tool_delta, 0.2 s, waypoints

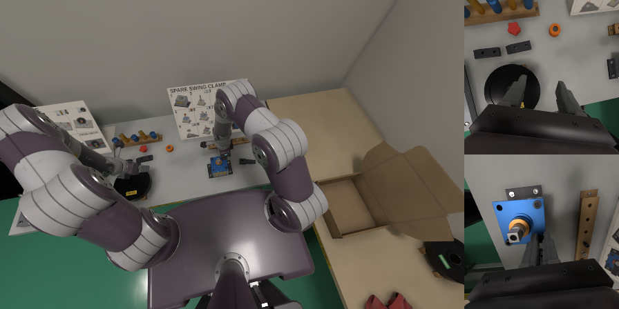R -41 811 409, 0 100 0, -28 -1 96, 12. L -422 737 312, 6 92 38, 99 0 -15, 60. Base. Camera 902, 0 89 46, 100 0 0

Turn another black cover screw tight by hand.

R500500500500500494488 L500500500 B500500500
